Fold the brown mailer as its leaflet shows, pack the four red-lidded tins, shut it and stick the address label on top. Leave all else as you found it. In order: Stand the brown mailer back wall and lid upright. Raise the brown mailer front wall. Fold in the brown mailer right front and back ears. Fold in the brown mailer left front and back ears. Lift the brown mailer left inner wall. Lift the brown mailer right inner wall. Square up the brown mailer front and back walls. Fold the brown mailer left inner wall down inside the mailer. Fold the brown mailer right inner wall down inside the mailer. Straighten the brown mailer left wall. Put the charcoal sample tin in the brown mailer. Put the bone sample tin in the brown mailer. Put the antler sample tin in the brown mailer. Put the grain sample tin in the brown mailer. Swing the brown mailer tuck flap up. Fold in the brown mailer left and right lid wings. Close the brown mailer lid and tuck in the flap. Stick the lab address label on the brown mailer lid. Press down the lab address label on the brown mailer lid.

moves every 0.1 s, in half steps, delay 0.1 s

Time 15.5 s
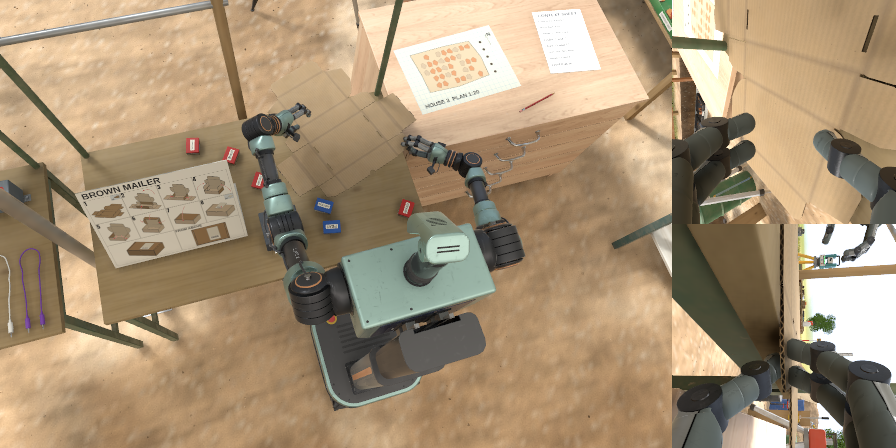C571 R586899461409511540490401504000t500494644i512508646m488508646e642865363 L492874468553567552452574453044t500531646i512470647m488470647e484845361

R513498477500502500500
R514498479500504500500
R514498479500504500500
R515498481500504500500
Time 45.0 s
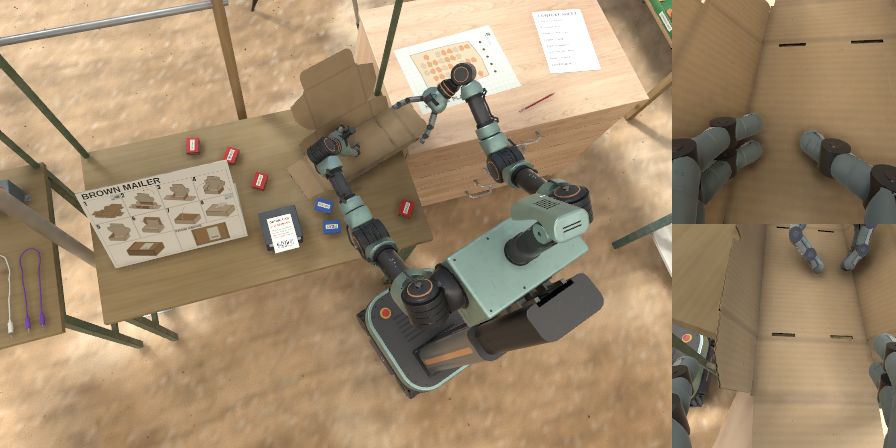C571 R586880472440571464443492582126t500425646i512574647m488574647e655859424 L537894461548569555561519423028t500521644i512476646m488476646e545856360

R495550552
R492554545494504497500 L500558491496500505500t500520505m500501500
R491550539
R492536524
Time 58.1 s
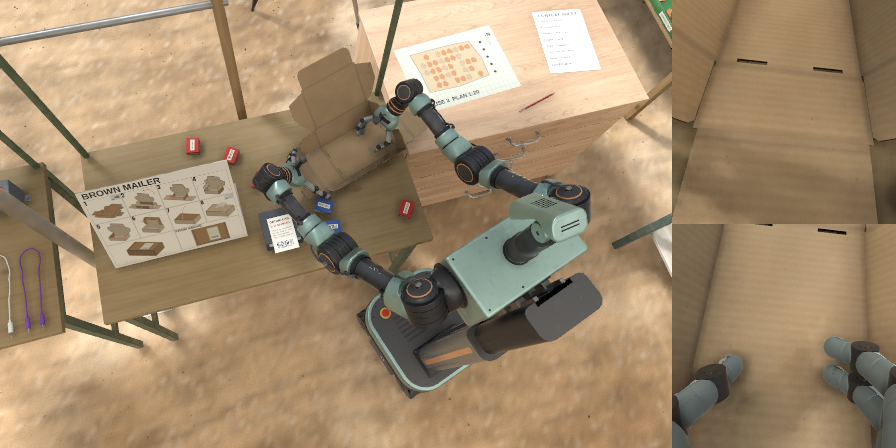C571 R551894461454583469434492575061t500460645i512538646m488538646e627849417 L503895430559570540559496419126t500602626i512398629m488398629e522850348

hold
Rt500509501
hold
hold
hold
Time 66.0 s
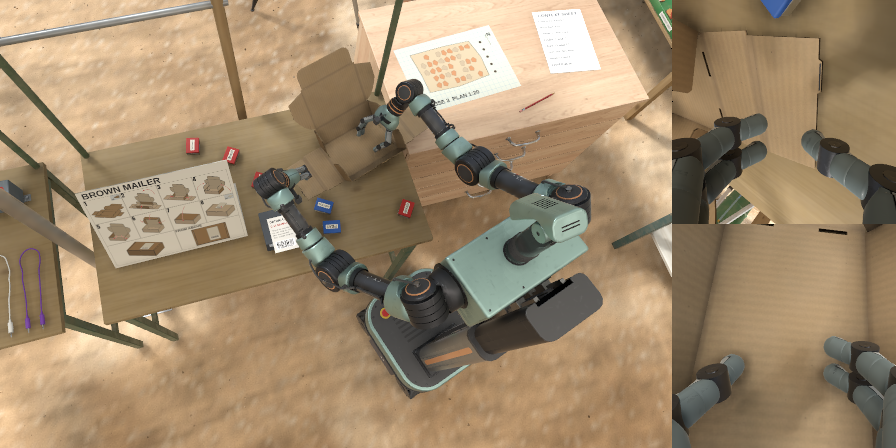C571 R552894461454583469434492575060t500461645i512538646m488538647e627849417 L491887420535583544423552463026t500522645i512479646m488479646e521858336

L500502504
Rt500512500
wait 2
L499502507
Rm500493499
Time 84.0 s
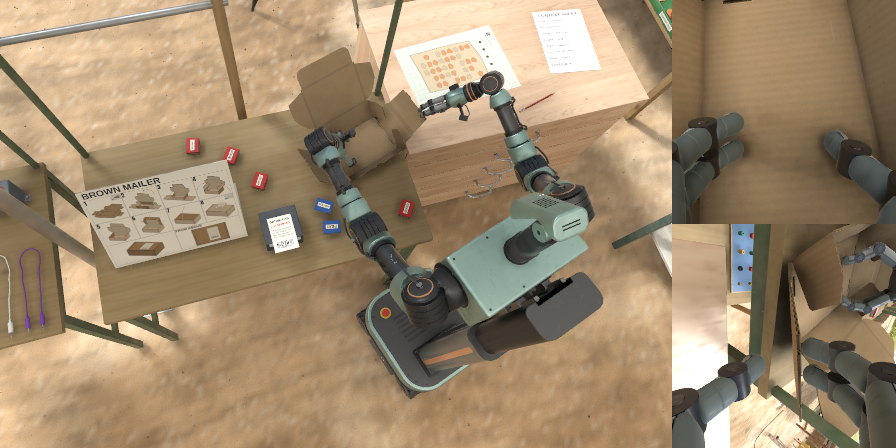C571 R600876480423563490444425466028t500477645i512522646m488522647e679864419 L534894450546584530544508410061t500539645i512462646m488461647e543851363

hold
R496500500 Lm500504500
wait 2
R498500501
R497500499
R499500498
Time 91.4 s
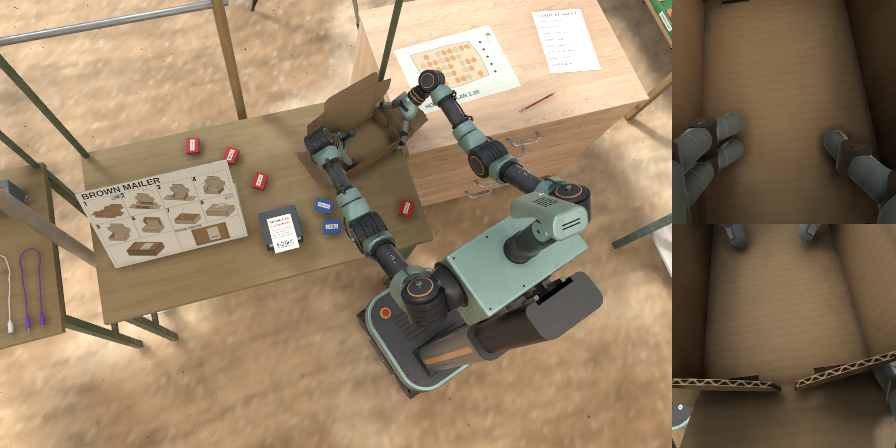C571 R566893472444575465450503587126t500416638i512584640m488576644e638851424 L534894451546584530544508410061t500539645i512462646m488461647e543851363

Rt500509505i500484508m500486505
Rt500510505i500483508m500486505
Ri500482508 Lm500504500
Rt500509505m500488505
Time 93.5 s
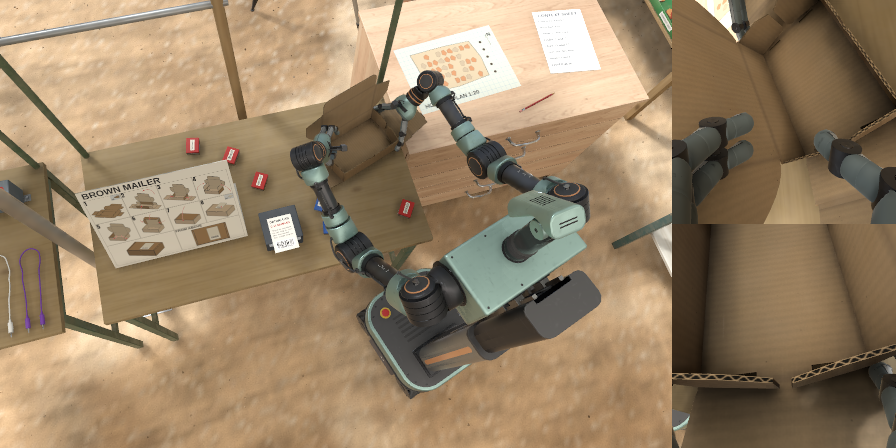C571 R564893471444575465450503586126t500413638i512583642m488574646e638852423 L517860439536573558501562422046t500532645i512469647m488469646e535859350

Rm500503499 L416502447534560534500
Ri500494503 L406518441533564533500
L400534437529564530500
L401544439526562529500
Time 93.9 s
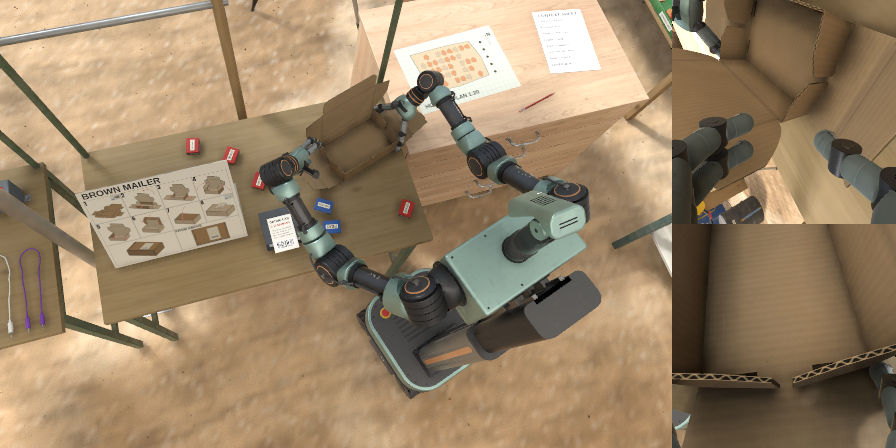C571 R565893471444575465450503586126t500412638i512584641m488574646e638852423 L499862429544568558457573447046t500532645i512469647m488469646e520856339

L422566450519550524500
L456584471512530514500
L485594488506514508500
L504586500
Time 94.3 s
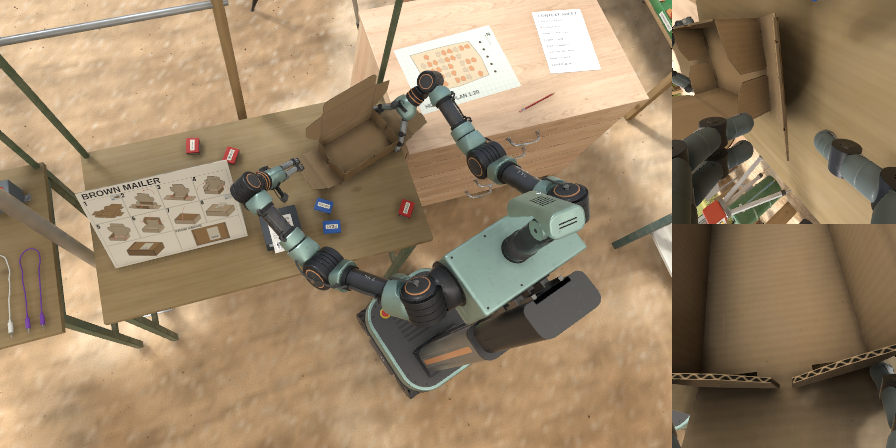C571 R564893471444575465450503586126t500412638i512584641m488574646e638852423 L485878420552567552435571473046t500532645i512469647m488469646e512850335

L511556503
hold
hold
hold
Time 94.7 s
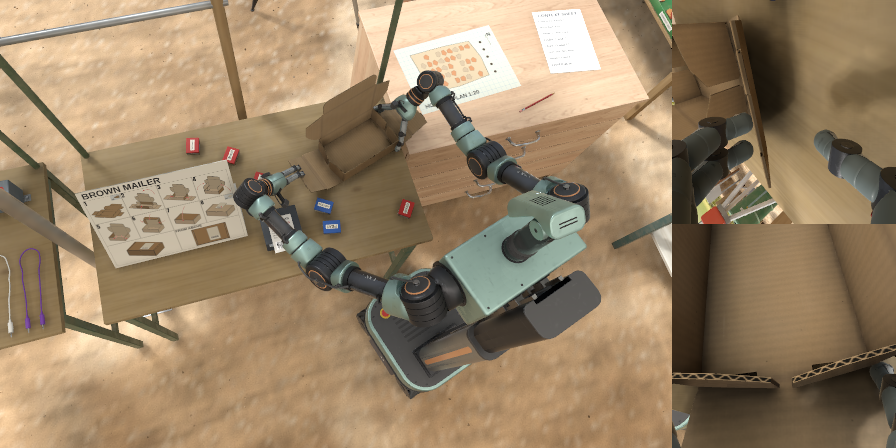C571 R564893471444575465450502586126t500412638i512584641m488575646e638852423 L486885420552568553434571474046t500532645i512469647m488469646e514852335

hold
hold
L503496496
L503496494
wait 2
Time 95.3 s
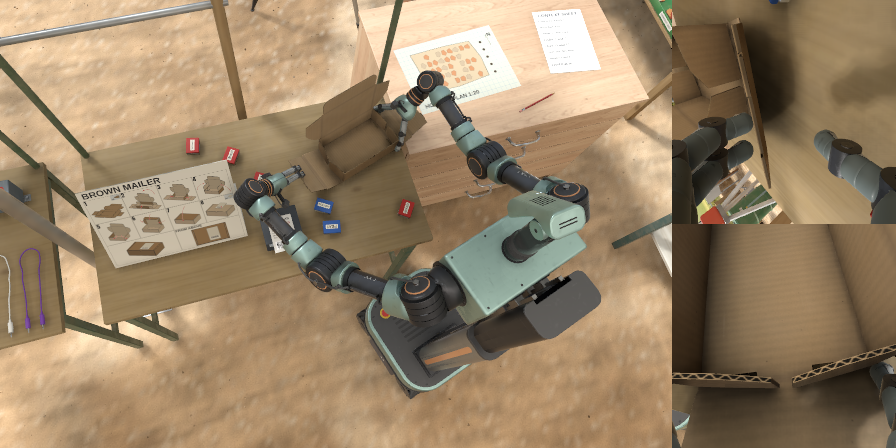C571 R564893471444575465450502586126t500412638i512584641m488575646e638852423 L486885420551568552434570474046t500532645i512469647m488469646e514853334

L502496499
hold
L498496496498500501500
L490498489497498504500
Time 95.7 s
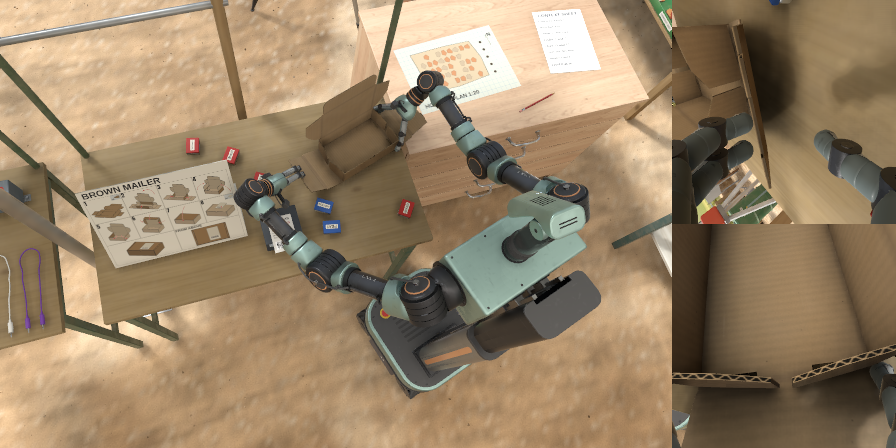C571 R564893471444575465450502586126t500412638i512584641m488575646e638852423 L487885420551568552434570474046t500532645i512469647m488469646e514853334

L482496482497498506500
L478496475495496507500
L479496477495498507500
L488498486
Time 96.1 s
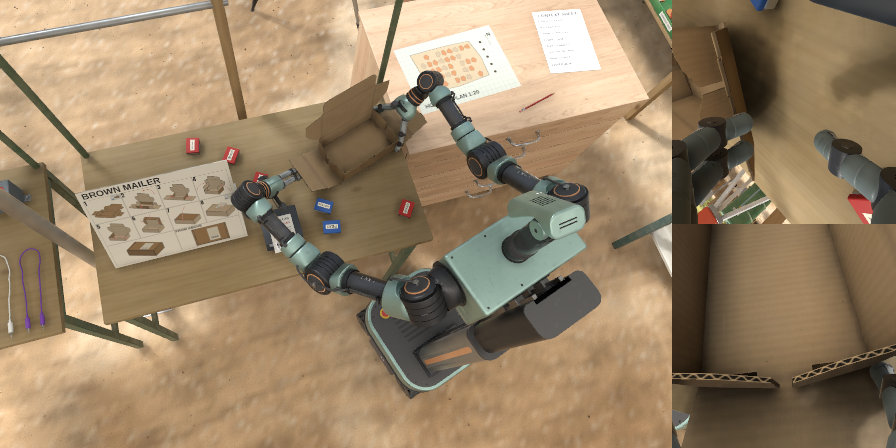C571 R564893471444575465450502586126t500412638i512584641m488575646e638852423 L483885416548572551432567470046t500532645i512469647m488469646e513852332

hold
hold
L503500501499498503500
L508512503490496512500
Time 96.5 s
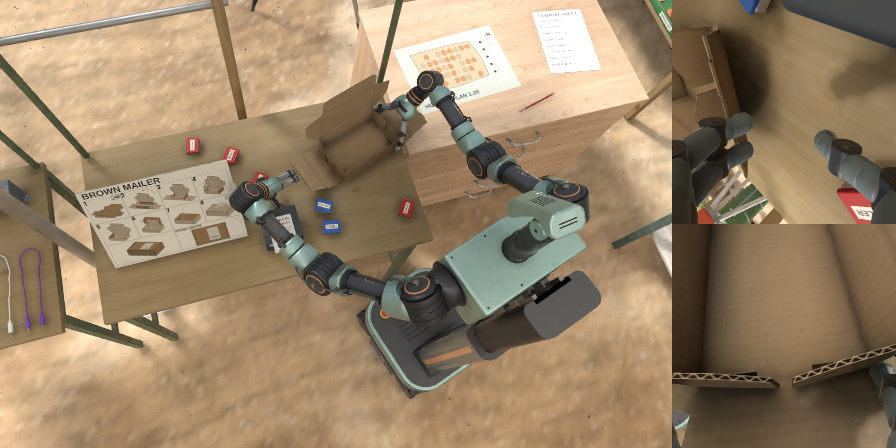C571 R564893471444575465450502586126t500412638i512584641m488575646e638852423 L481885415547573551431566470046t500532645i512469647m488469646e512852332

L516524505484494522500
L527520513489496517500
L535508520498498505500
L538496525506502490500
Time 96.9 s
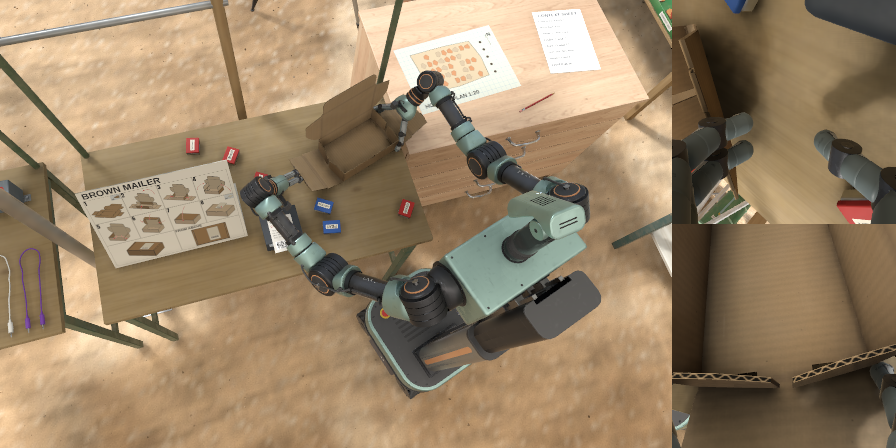C571 R564893471444575465450502586126t500412638i512584641m488575646e638852423 L485888417537580547426556463045t500532645i512470646m488469646e517857332

L543492530514506479500
L545488531518506475500
L546486532518506475500
L549484533515506477500
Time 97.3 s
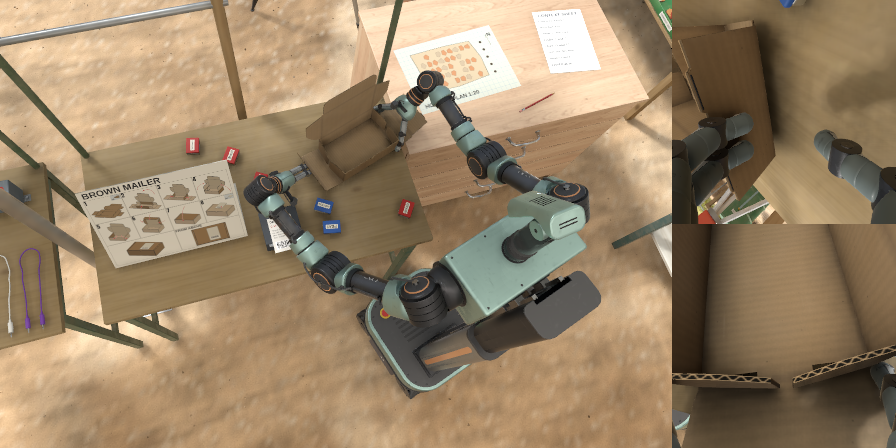C571 R564893471444575465449503586126t500412638i512585641m488575646e638852423 L494886423551568553435570472046t500532645i512469646m488469646e518857335

L548480536515506481500
L549482533512504485500m500499501
L548482531509504486500
L549484529506502490500
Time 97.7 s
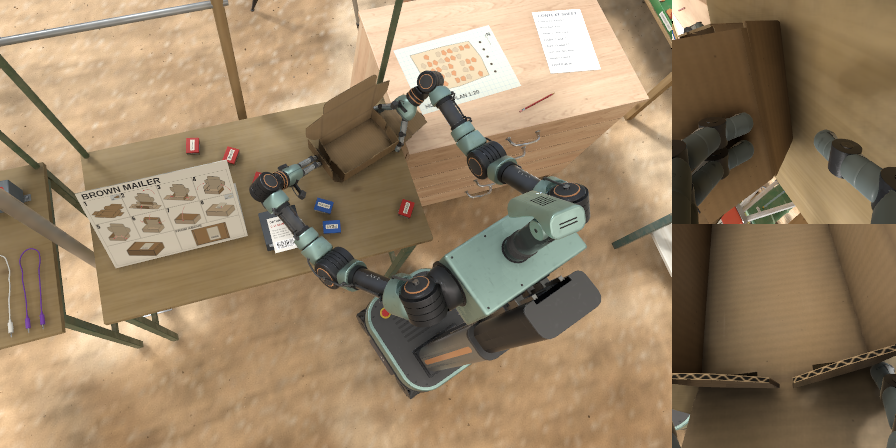C571 R564893471444575465450502586126t500412638i512585641m488575646e638852423 L502883430559558556442579480046t500532645i512469647m488469647e520857337

L548486527505502493500
L550492522
L549494517
L545498513499500503500m500500499
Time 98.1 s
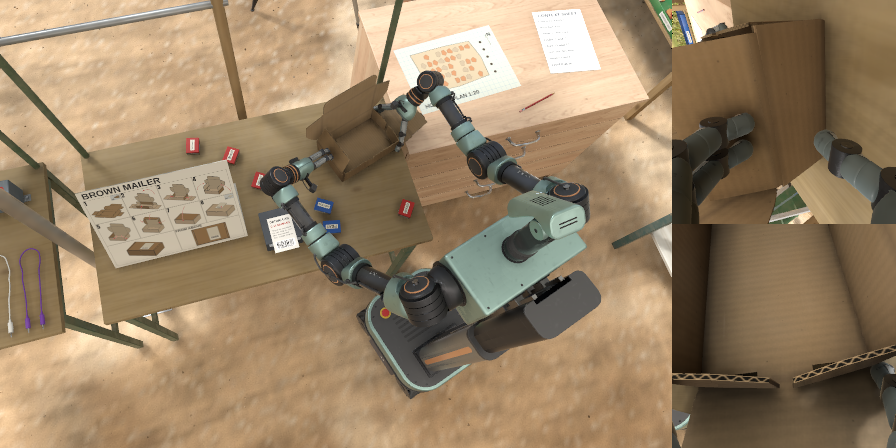C571 R564893471444575465449502586126t500412638i512584641m488575646e638852423 L512881435563553557445582483045t500532645i512470646m488469647e525859340

L537498515497498506500i500498501
L533498516487496518500i500496501
L530498518478492532500
L523502518469488545500i500497501
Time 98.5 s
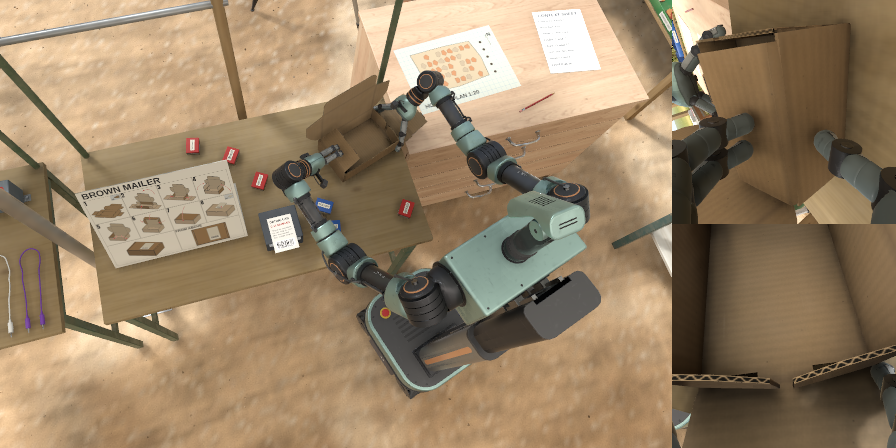C571 R565893471444575465449502586126t500412638i512585641m488575646e638852423 L519880438557561555439576478046t500532645i512469646m488469646e530862342

L519508515464486552500
L513514511465486550500
L509520509470488543500i500501500
L504516503480492526500i500502500
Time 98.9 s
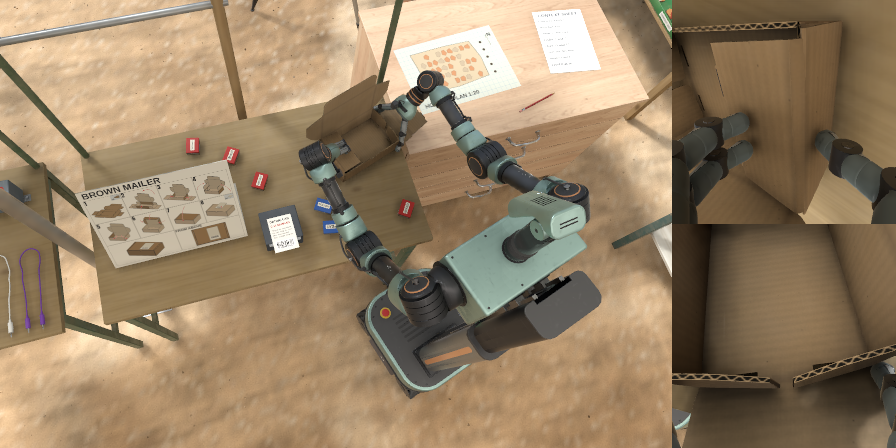C571 R565893471444575465449502586126t500412638i512585641m488575646e638852423 L522882440528586542422546458048t500532645i512466647m488469646e542862352

L502508499i500503500
L499502498497500504500
L499502498i500504500
hold
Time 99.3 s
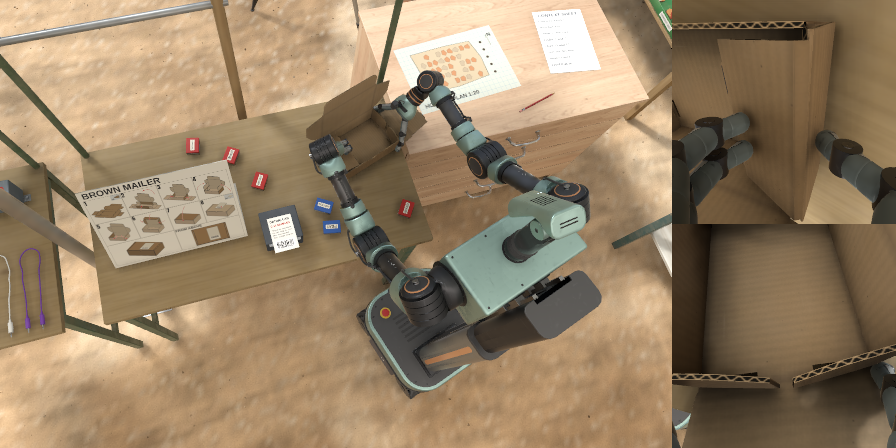C571 R565893471444575465449502586126t500412638i512584641m488575646e638852423 L522884441520591537419537454048t500532645i512466647m488469646e547861355

L498502496i500505500
L493510495
L489518492499500503500
L488518490497498504500i500505499
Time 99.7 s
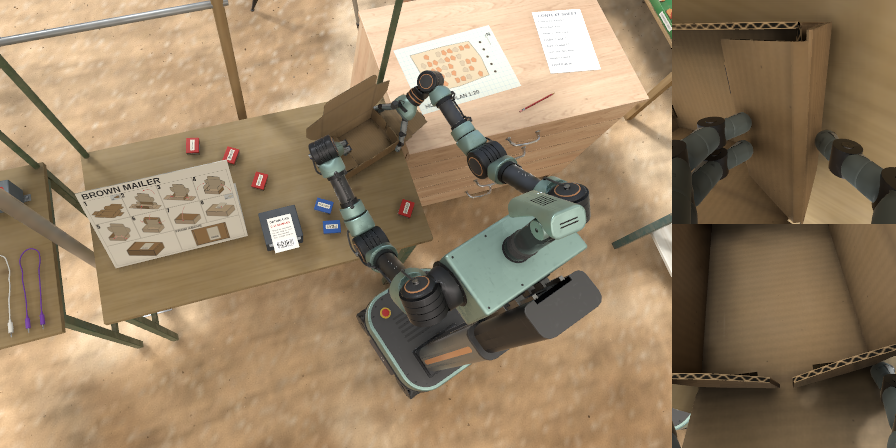C571 R565893471444575465449502586126t500412638i512585641m488575646e638852423 L521885440520591537419537454047t500532645i512468647m488469646e547861355

L490514494497498504500
L493510495497498504500
L492510493497500506500
L492510493497500506500
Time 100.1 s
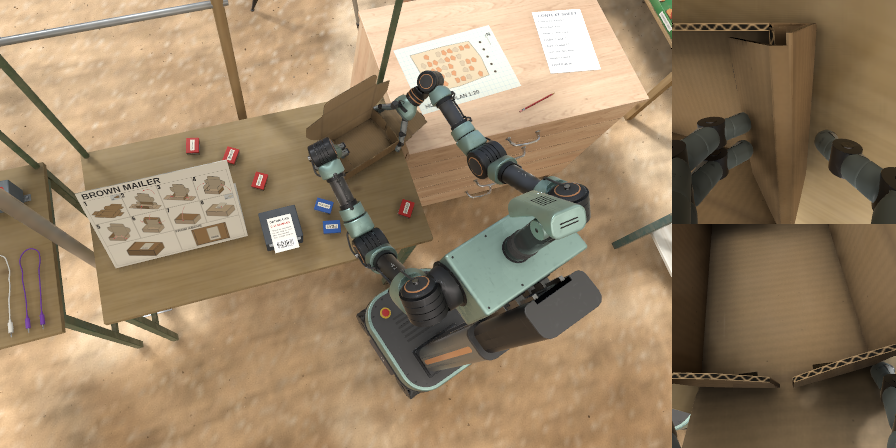C571 R565893471444575465449502586126t500412638i512584641m488575646e638852423 L519888439517592535419533452047t500532645i512468647m488469646e547862354

L495508494497500506500
L497506495497498504500i500506499
hold
L499500498
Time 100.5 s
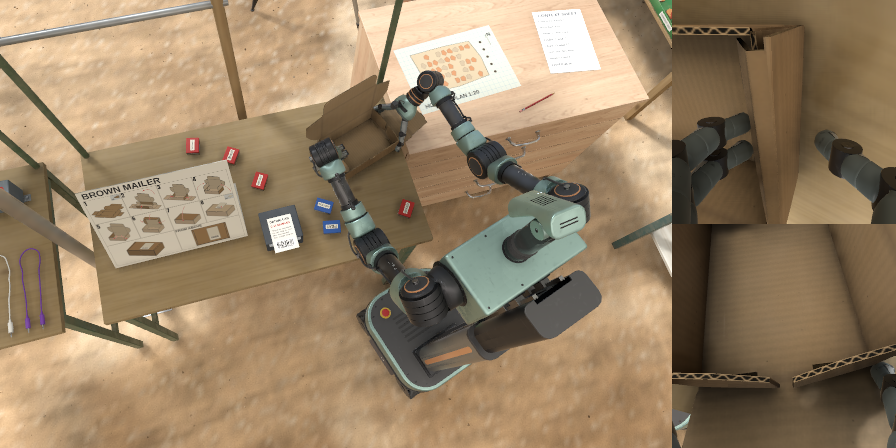C571 R565893471444575465449502586126t500412638i512584641m488575646e638852423 L519889438514593534418530451047t500532645i512468647m488469646e548862354

hold
hold
L499500498
L499502498498500505500
L500506500494498510500
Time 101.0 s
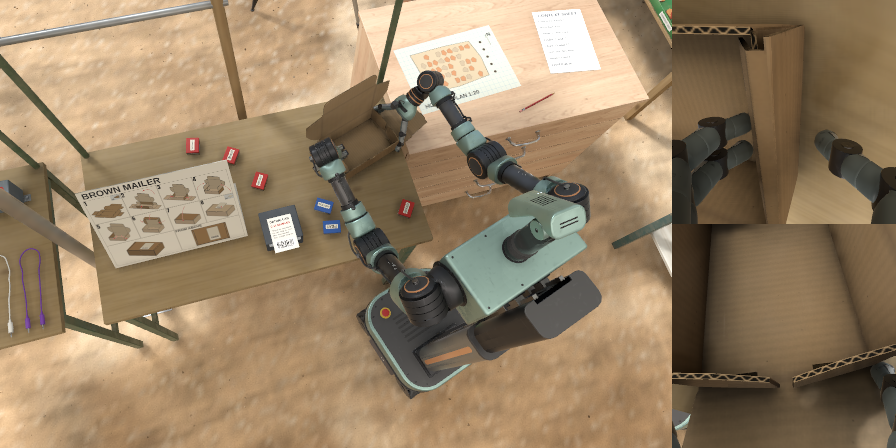C571 R565893471444575465449502586126t500412638i512584641m488575646e638852423 L518890438514593534418530451047t500532645i512469646m488469646e548862354

L502510499492498511500
L503512501492498511500
L502512499495498507500i500504500
L500510500
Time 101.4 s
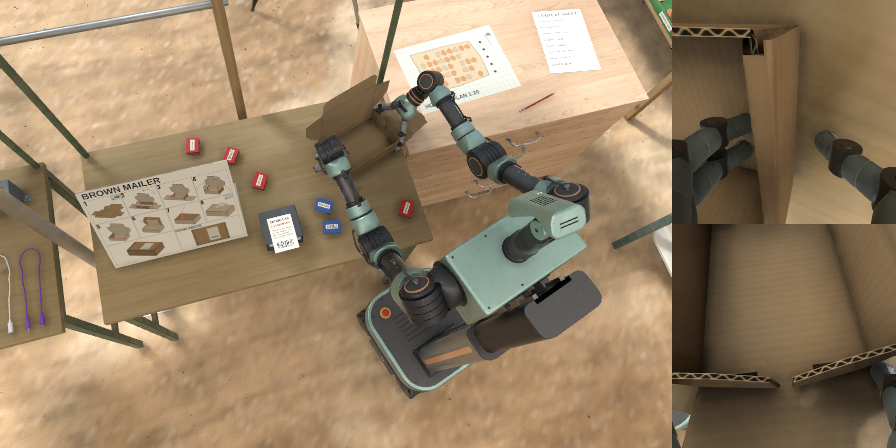C571 R565893471444575465449502586126t500412638i512584641m488575646e638852423 L519892439506596529417521448046t500532645i512471646m488469646e552862356

L499512498i500503500
Li500502500
L499500498502500499500
L499490498504502495500
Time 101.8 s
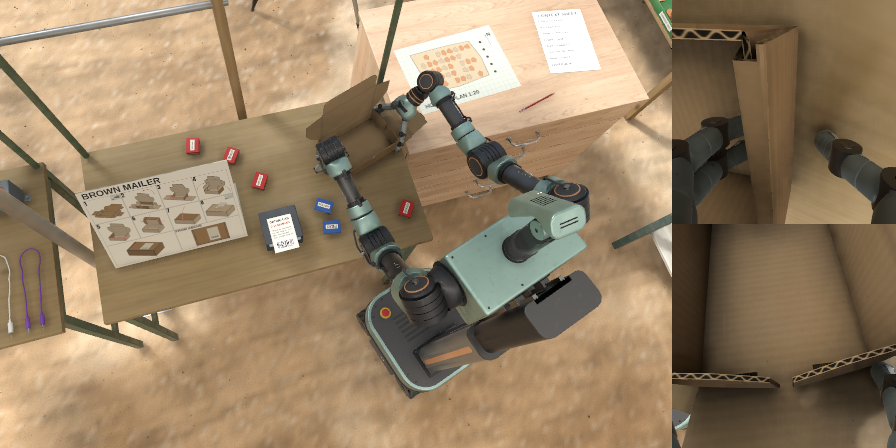C571 R565893471444575465449502586126t500412638i512584641m488575646e638852423 L518893439506596529417521448045t500532645i512471646m488469646e552862356

L498484496510504488500i500501500
L495484496511504483500
L495488496513504482500
L496494497511504483500
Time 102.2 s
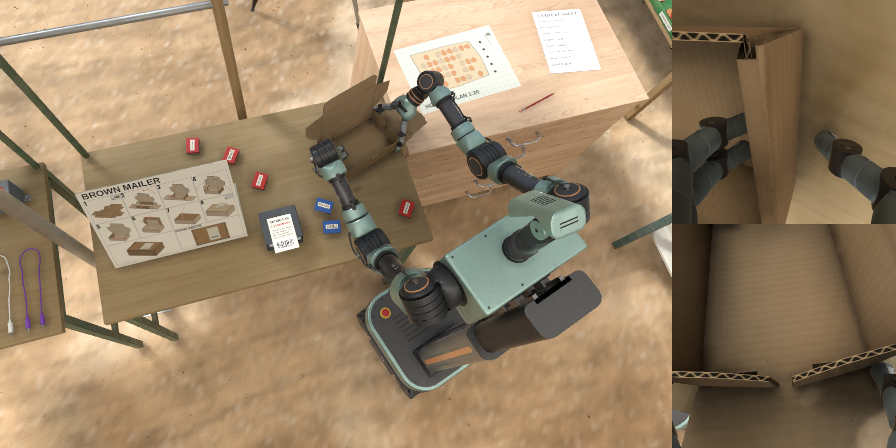C571 R564893471444575465449502586126t500412638i512584641m488575646e638852423 L518891438515593534418531451046t500532645i512469647m488469646e549863354

L498498496512504485500
L498498496510504488500
L501498497502502499500
L499500498493498508500i500503499
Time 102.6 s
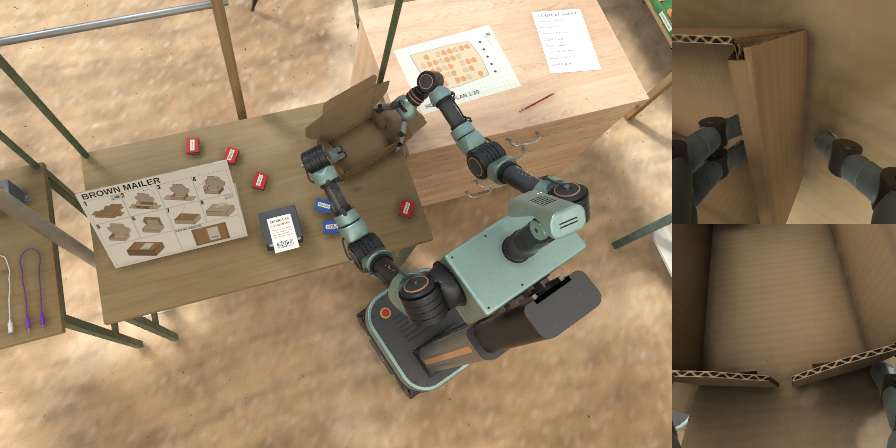C571 R564893471444575465449502586126t500412638i512584641m488575646e638852423 L518891438524588540421542456047t500532645i512468647m488469646e544864351

L502500499488496515500
L504500500487496518500
L503498501491498514500
hold
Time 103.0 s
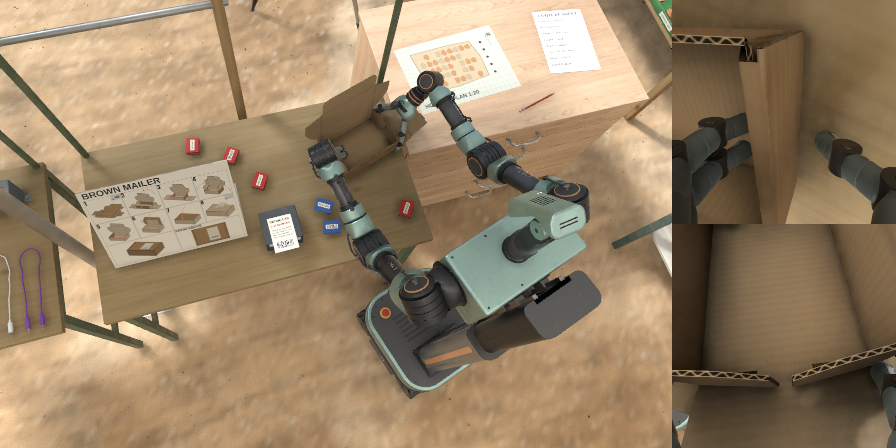C571 R564893471444575465449502586126t500412638i512584641m488575646e638852423 L518891438514593533418530451046t500532645i512469646m488469646e548863353

hold
Li500503500
hold
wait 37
L506494503502500499500
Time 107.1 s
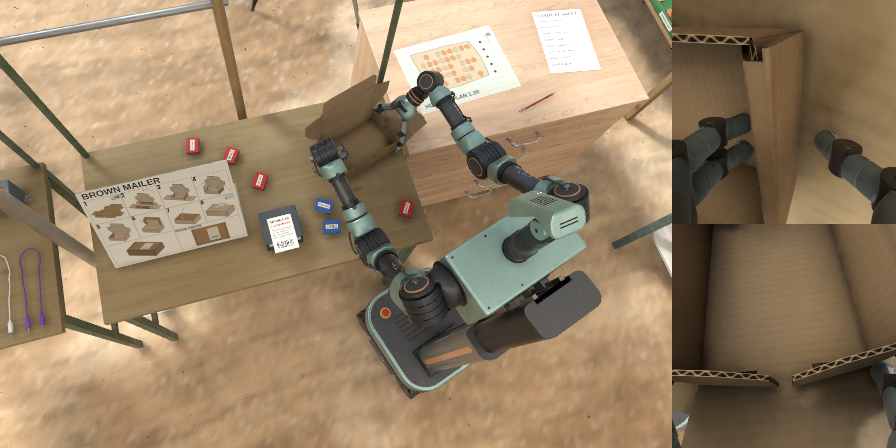C571 R564893471444575465449502586126t500413638i512584641m488575646e638852423 L518891438513594533418529451046t500532645i512469647m488469646e549862354

L508490507503502496500
L505490504
L496494497
L493498495
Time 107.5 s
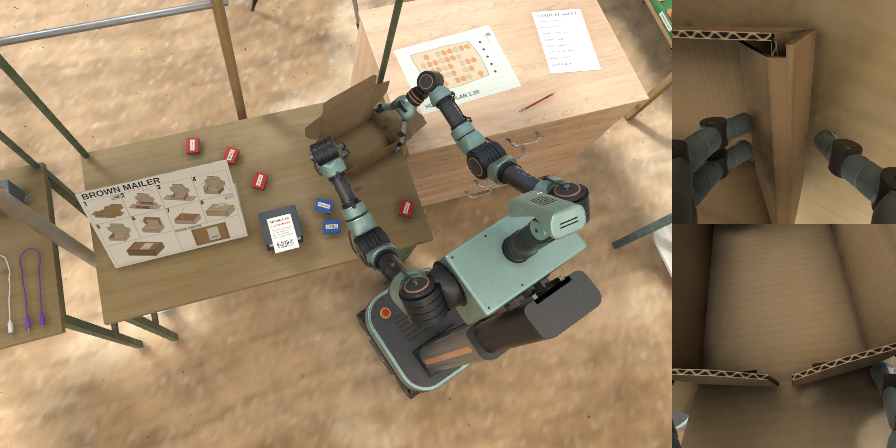C571 R564893471444575465449502586126t500413638i512584641m488575646e638852423 L519889439515593534418531452046t500532645i512470647m488469646e548862355

L492500493
L495500494
L496500493
hold
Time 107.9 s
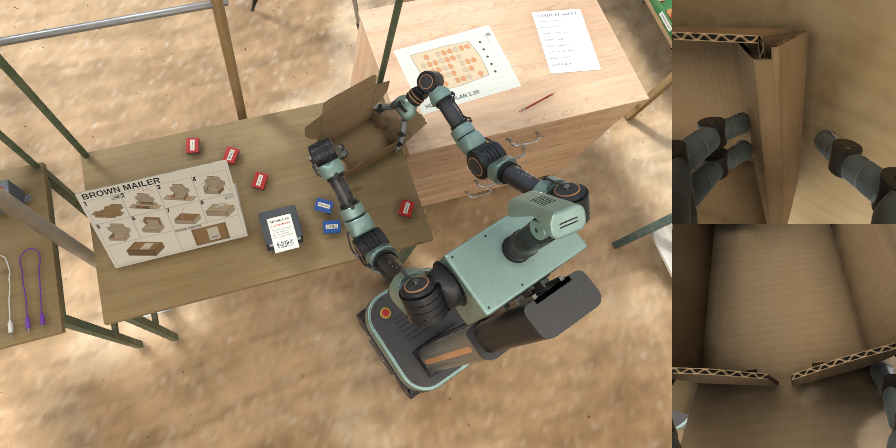C571 R564893471444575465449502586126t500413638i512584641m488575646e638852423 L518890439515593534418531452047t500532645i512468647m488469646e547862354

hold
Li500505499
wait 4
Li500506498
hold
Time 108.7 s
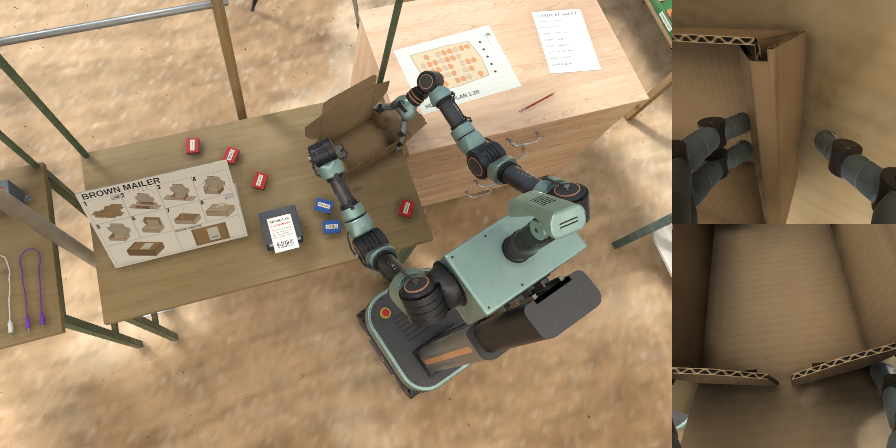C571 R564893471444575465449502586126t500413638i512584641m488575646e638852423 L518890438515593534418530452047t500532645i512468647m488469646e547862354

hold
hold
Lt500504500i500501499m500497500
hold
L499498498t500503500i500501500
